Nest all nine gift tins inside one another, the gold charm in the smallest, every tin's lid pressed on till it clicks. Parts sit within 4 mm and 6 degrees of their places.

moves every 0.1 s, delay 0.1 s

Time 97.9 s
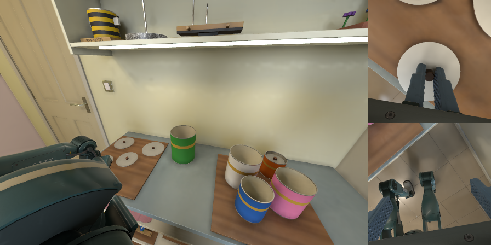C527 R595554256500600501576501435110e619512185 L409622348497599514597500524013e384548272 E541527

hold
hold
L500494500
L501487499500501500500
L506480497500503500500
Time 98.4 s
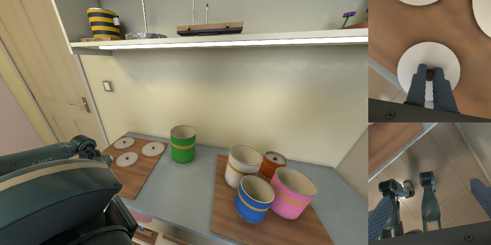C527 R595554256500600501576501435110e619512185 L409621348497599514597500524011e384548272 E541527

L514477494500505500500e500498495
L524477489500505500500
L529480486500504500500
L525487487
L517494491
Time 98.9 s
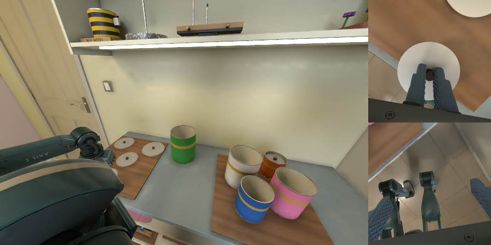C527 R595554256500600501576501435110e619512186 L419610343497599515599500517012e384545269 E541527

L509498496
hold
hold
hold
B500499496
B501498484
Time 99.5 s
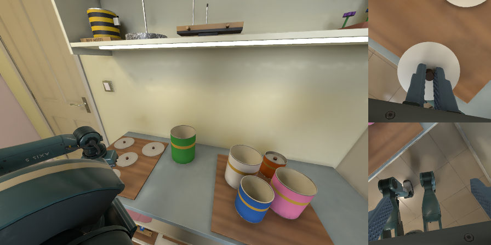C527 R595554256500600501576501435110e619512186 L422609341498599514599500517013e384544269 E541527

B502496467
B504493450
B504491438
B504490432
B504490431
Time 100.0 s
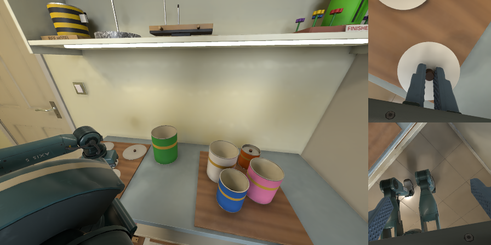C527 R595554256500600501576501435110e619512189 L422609341498599514599500517013e382544267 E541527

B504491435
B504492444
B503494458
B502497475
hold
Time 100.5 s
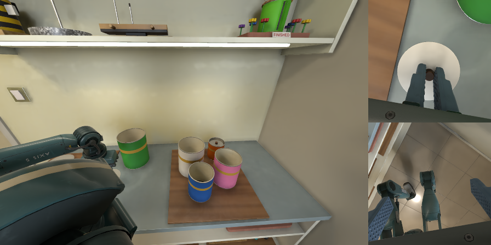C527 R595554256500600501576501435110e619512187 L422609341498599514599500517013e383544269 E541527

L499501500500500499500
hold
hold
hold
L506496502
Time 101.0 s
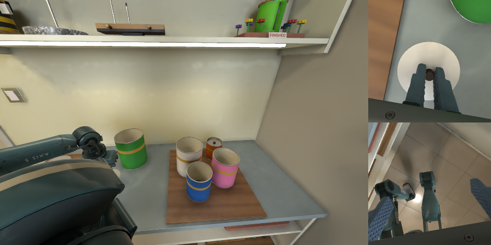C527 R595554256500600501576501435110e619512185 L422609341498599514599499517013e384545269 E541527

L515491505
L528484509
L537478512e504502537
L543475516500501500500e507503546
L546474518500502500500e511503551
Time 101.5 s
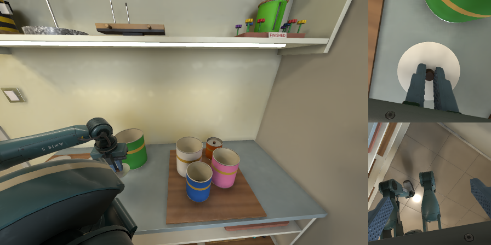C527 R595554256500600501576501435110e619512186 L435602345498599514599499517013e385544279 E541527

L546475519500505500500
L546475520500507500500
L546476522500507500500
L546477523500507500500
L547479523500507499500
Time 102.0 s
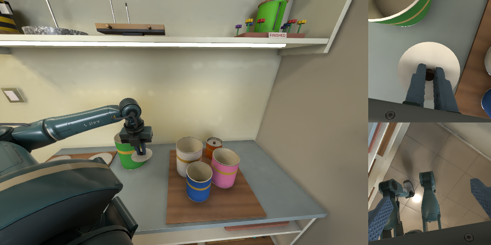C527 R595554256500600501576501435110e619512186 L459589356499599514600500507013e394544306 E541527

L547481523501507499500
L548482523501507500500
L548485523500507500500
L549487523500508500500
L550490523501508500500e545493529
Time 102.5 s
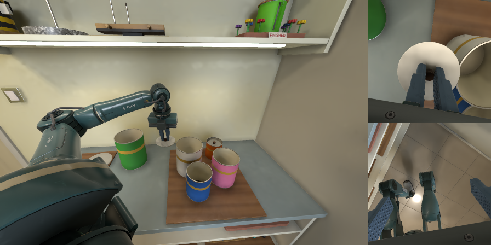C527 R595554256500600501576501435110e619512186 L484579367502599514600499494013e413543329 E541527

L550493523501507500500
L550496522501507500500
L552500521500507499500
L552503520500507499500
L552507519501507500500
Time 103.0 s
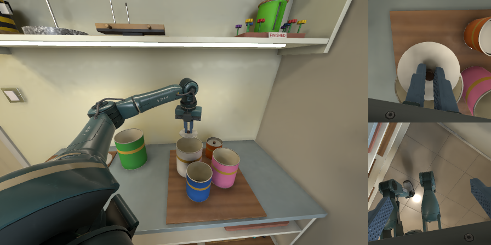C527 R595554256500600501576501435110e619512185 L511577379503599513598499481013e438541342 E541527

L552510519501508500500
L551514518501508500500
L549517517501507499500
L543521514
L535524512
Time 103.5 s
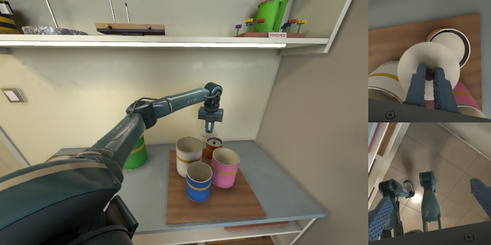C527 R595554256500600501576501435110e619512185 L537583387505599513595499468013e466541346 E541527

L521523508500500500500
L509519504
L501511502
hold
hold
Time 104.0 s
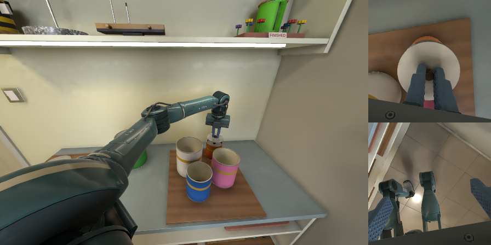C527 R595554256500600501576501435110e619512185 L545592390505599513595499468013e478544344 E541527

hold
L499503500
L499507500
L499511500
L500513500
L500511500
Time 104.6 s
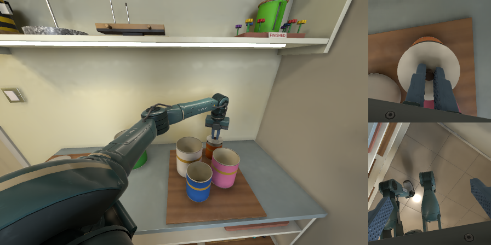C527 R595554256500600501576501435110e619512185 L545595390505599513595499468013e477546344 E541527

L500507500
L500504500
L500504500
hold
hold
L500507500
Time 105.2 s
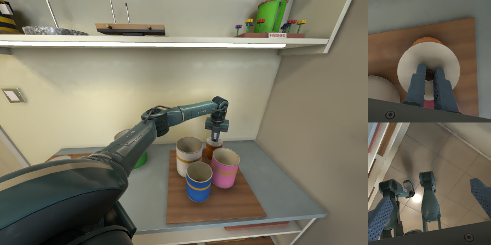C527 R595554256500600501576501435110e619512186 L545598390505599513595499468013e477547345 E541527

L500511500
L500515500499500501500
L500518500
L499518500
hold
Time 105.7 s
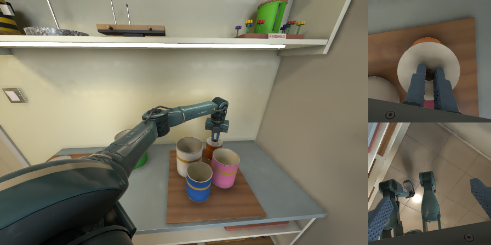C527 R595554256500600501576501435110e619512186 L545598391505599514595499468013e478548345 E541527

hold
L500509500
L500500499500500500500
L500491499
L500480499
L501465499
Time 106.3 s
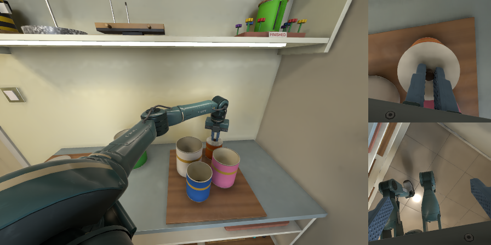C527 R595554256500600501576501435110e619512185 L545597390505599514595499468013e477547344 E541527

L502456498
L505448496500501500500
L509444492
L514446487500502500500
L518453481500502500500
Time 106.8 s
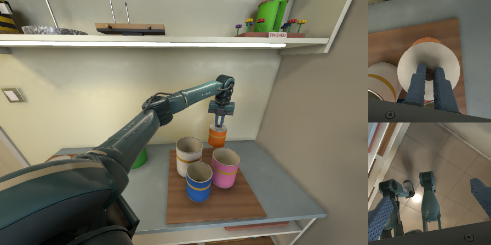C527 R595554256500600501576501435110e619512185 L547575388505599513595499467013e480536343 E541527

L524465473500503500500
L527476466500503500500
L524485461500503500500
L515488458500502500500
L501485458500502500500e489492502
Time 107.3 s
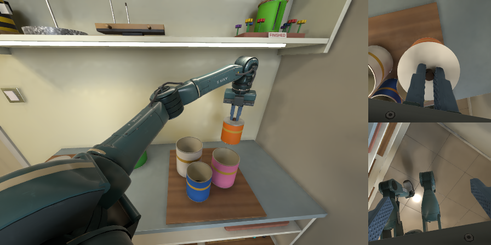C527 R595554256500600501576501435110e619512185 L559558371506599513593500463013e489528339 E541527

L486481461500502500500e476484504
L472480464500503500500e462477504
L461483465499503500500e453475503
L454492468499503500500e449487504
L450502471499502500500e449499504
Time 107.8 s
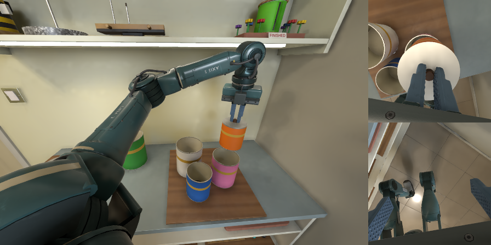C527 R595554256500600501576501435110e619512185 L548549351507599513591499458013e475520341 E541527

L451513473e450509504
L452520474499501501500e452513502
L455526477
L460529480
L472526486
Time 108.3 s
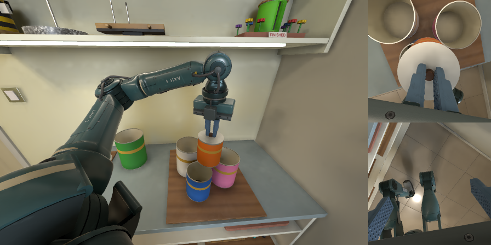C527 R595553256500600501576501435110e619512185 L524558338507599513590500456013e450523342 E541527

L484519492
L494510497
hold
L500500500
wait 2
L500503500
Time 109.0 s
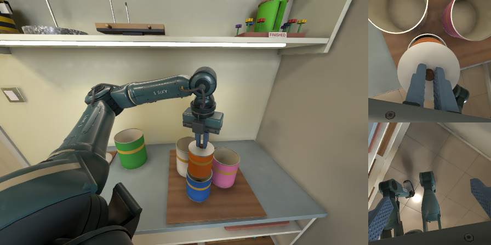C527 R595553256500600501576501435110e619512185 L518565335506599513590500456013e442528341 E541527

L500507500
L500510500
L500512500
L500517500
L500524500
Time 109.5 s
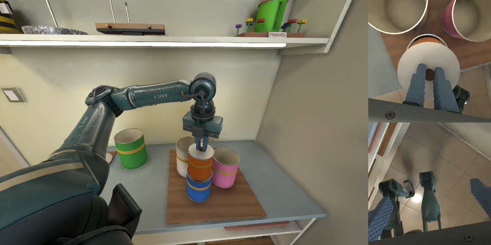C527 R595553256500600501576501435110e619512185 L518569335506599513590500456013e441530342 E541527

L500531500
L500536500e496510501
L500537500
L500537499
L499531499
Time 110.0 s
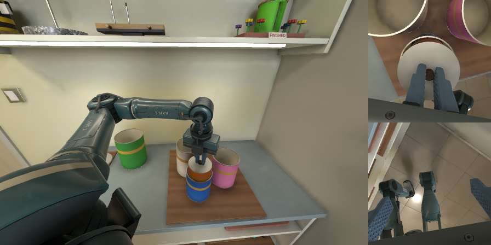C527 R595554256500600501576501435110e619512185 L518586335506599513590500456013e440536342 E541527

L499523500
L500513500
L501507500500500500510
L500503500500500500505
hold
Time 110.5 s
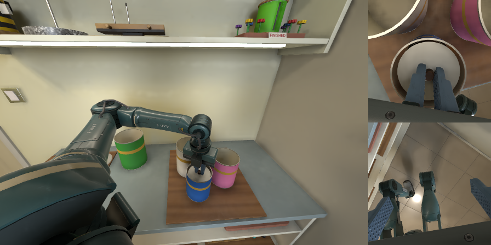C527 R595554256500600501576501435110e619512185 L518597335507599513590500456017e440540343 E541527

hold
hold
hold
L500492500500500500507
L499484500500499500500
L494479502500497500500
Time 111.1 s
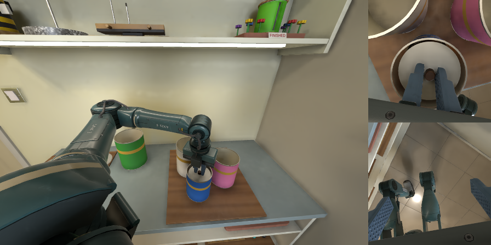C527 R595554256500600501576501435110e619512185 L518597335506599513590500456018e440540343 E541527

L487479505500494500500
L472480510499490500500
L458483513498486500500
L448487513498483501500
L445491512499483501500
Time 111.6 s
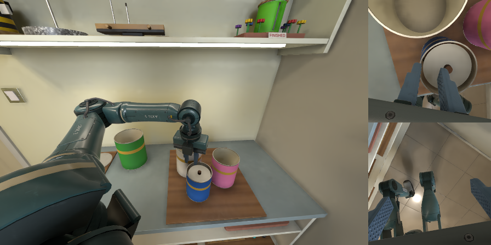C527 R595554256500600501576501435110e619512185 L509587338505599512594499467025e429538338 E541527

L445495509499483501500
L444497507499483501500
L444499505499483500500
L443501504499483500500
L443502502498483501500e467517457
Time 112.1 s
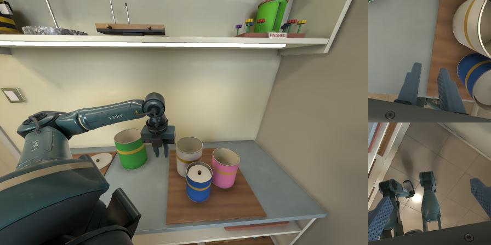C527 R595554256500600501576501435110e619512185 L481583344501599511600499497025e405544321 E541527

L444503501498483501500e472519457
L444504500498483500500e476515455
L444505498499483500500e477503451
L444506497499484500500e481490451
L444506497499484500500e485485452
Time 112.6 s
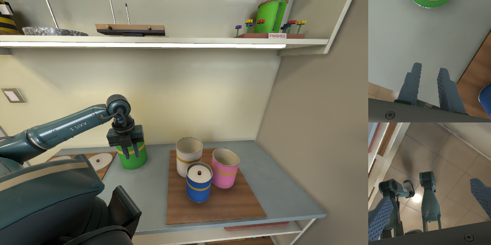C527 R595554256500600501576501435110e619512185 L448585344499600508595499531025e390551297 E541527

L444505497499483500500e488482454
L444506497499483500500
L445507496499483500500
L444508495499483500500
L444509494499483500500
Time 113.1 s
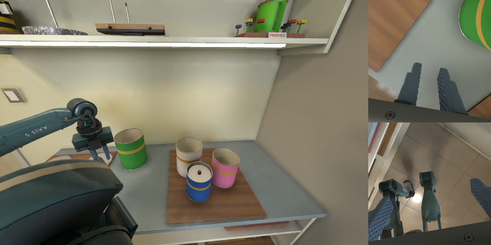C527 R595554256500600501576501435110e619512185 L419588343498600505582499558025e384544274 E541527

L445509494499483499500e499502478
L445509494499483499500e501506483
L445509493499483499500
L446509492499484499500
L446510492499483500500
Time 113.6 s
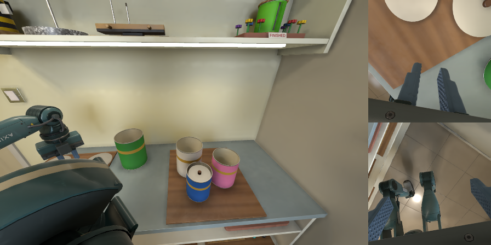C527 R595554256500600501576501435110e619512185 L389593339499600502560499580025e385546263 E541527

L446510492500483500500e500502499
L446511490500484500500e500504500
L446512489500487499500e500506503
L447513489500491500500e499505509
L448514489500495500500e499506513
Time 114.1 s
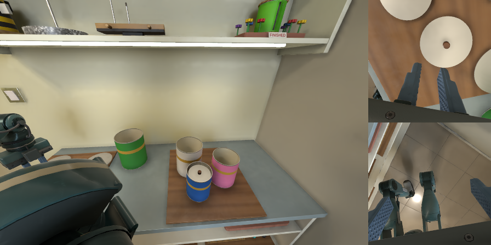C527 R595554256500600501576501435110e619512186 L361598334500600501535499594025e385546262 E541527

L450516489
L456520489
L464521491
L479520496
L492516499
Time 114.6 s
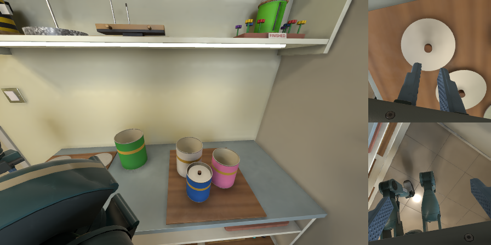C527 R595554256500600501576501435110e619512185 L338607329501600501531499595025e384550270 E541527

L499510501
hold
L500500501
hold
L500501501
L500505501
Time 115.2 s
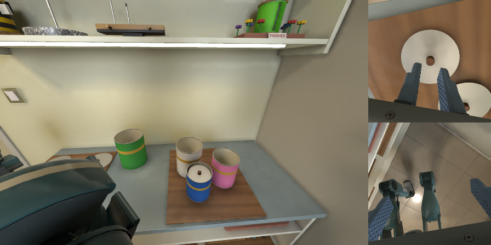C527 R595554256500600501576501435110e619512185 L334613328500600501531499595025e385552272 E541527

L500511501
L500518501
L500522501500500500496
L500519501
L500514500
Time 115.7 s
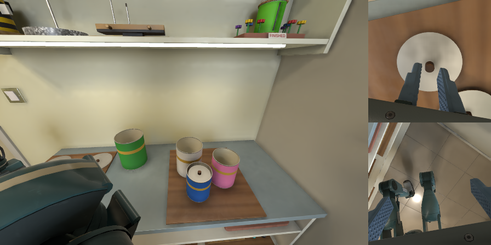C527 R595554256500600501576501435110e619512185 L334619328500600501531499595021e385555273 E541527

L500507500
hold
hold
L500500500500500500480
hold
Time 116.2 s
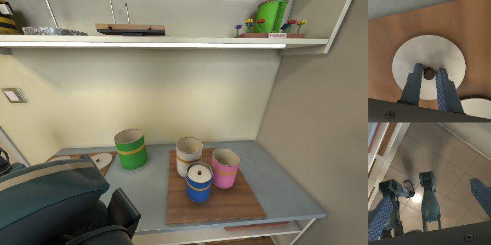C527 R595554256500600501576501435110e619512185 L334623329500600501531499595021e385557274 E541527

hold
hold
hold
hold
L500493500
L502485501e499496496
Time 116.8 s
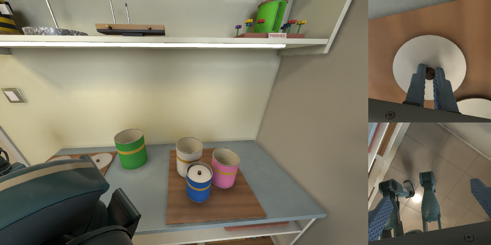C527 R595554256500600501576501435110e619512185 L334623329500600501531499595013e385557274 E541527

L511478505
L522476510
L535476514500501500500
L545478517500503500500
L550480518500509500500e499494492
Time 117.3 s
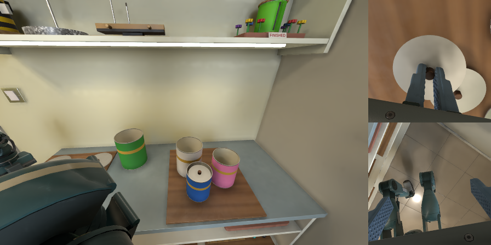C527 R595554256500600501576501435110e619512186 L345611333499600501532499595013e385552269 E541527

L552482517499515499500e500496495
L553484514500518499500e500498496
L554485513500519499500
L554485511500519499500
L554486509500519499500
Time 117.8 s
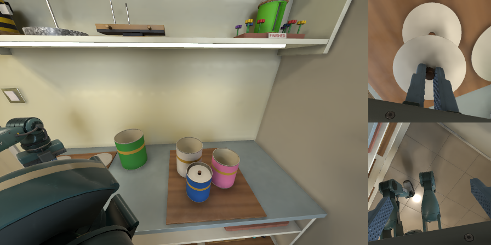C527 R595554256500600501576501435110e619512186 L373603341499600501557499582013e384549266 E541527

L555486506500519499500e500499507
L555486505500519500500e500501510
L555486503500519500500
L555485501499519499500
L555485500500519499500
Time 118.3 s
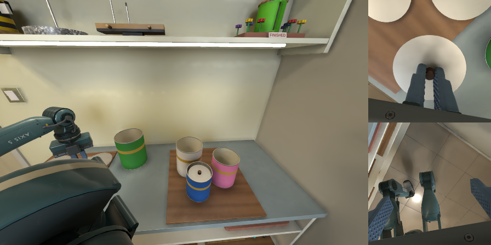C527 R595554256500600501576501435110e619512185 L398596343499600501580500561013e384547269 E541527

L555486499500519499500e501499520
L555486498500518500500e502501525
L555486497500518500500
Re500499500 L555487496500519500500e505489531
L555487495499519499500
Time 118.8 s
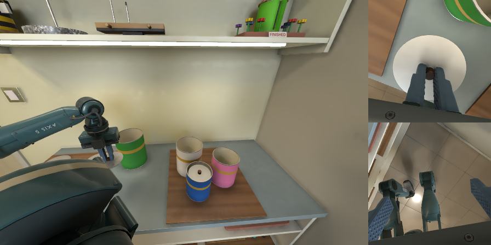C527 R595553256500600501576501435110e619512185 L430587342500600501596500527013e385545281 E541527

L555488494499519499500
L555488494500519499500
L555488494500518500500
L555489494500518500500
L556490494500519500500
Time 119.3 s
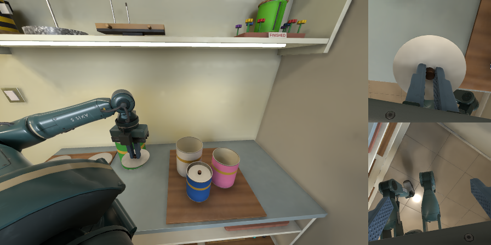C527 R595554256500600501576501435110e619512186 L456581339500600501600500497013e392542303 E541527

L556490494500518499500
L556492495500514499500
L556493495499509500500e549499545
L557496495500505500500e553497540
L557498496e553495534
